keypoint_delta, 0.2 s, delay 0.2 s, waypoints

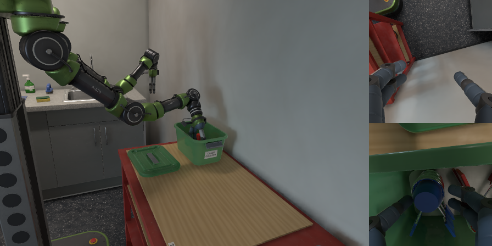R 82 502 1109, 4 100 -8, -43 9 90, 54, tips 0 -36 145, 12 35 147, -12 35 146. L -203 338 1622, 0 100 -1, -3 1 100, 75, tips 0 46 148, 12 -46 149, -12 -45 149. Base. Camera 598, 1 33 94, 100 -3 0

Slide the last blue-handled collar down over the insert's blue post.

R501501500t500500500i500500500m500500500 L500500501497501550502500448t500528497i500472497m500472497 B500500500
